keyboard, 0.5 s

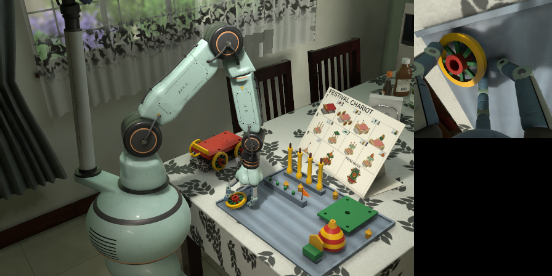R 84 936 1268, -11 99 1, 99 11 -11, 55, tips 0 -72 147, 15 8 147, -15 9 147. Base. Camera 961, -3 47 88, 100 6 0

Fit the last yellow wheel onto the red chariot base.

> a5 r2 w2 i1 j10 x13 thumb 0 25 0 index 2 1 0 middle -2 1 0
